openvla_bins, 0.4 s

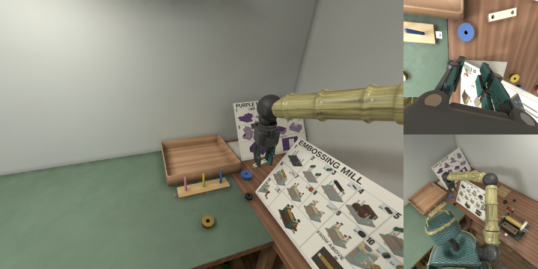R 254 102 722, 8 85 52, 99 -11 2, 35. Base. Camera 597, 0 -88 -47

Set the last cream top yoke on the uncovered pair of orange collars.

144 122 197 140 211 174 80 128 128 128
